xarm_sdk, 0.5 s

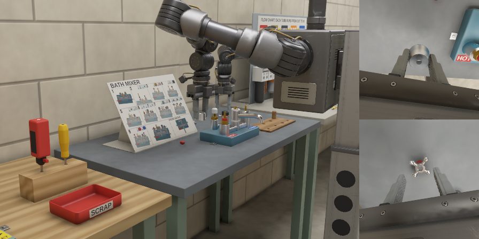R 612 -413 887, 0 0 -100, -100 -6 0, 56. L 423 168 970, 1 0 -100, -24 -97 0, 38. Base. Camera -346 1536 1304, 52 -82 -22, -84 -54 1
right.set_servo_cartesian([611.7, -413.3, 886.6, -180.0, -0.1, -86.4])
right.set_gripper_position(433)
left.set_servo_cartesian([423.1, 168.0, 969.8, -180.0, -0.5, -13.6])
left.set_gripper_position(297)
base.move(0.0, 0.0, 0.0)

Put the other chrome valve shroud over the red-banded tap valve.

right.set_servo_cartesian([611.8, -413.1, 886.5, -180.0, -0.1, -86.4])
left.set_servo_cartesian([405.2, 55.3, 998.1, -180.3, -0.5, -13.6])
left.set_gripper_position(220)
base.move(-0.2, 0.0, 0.0)
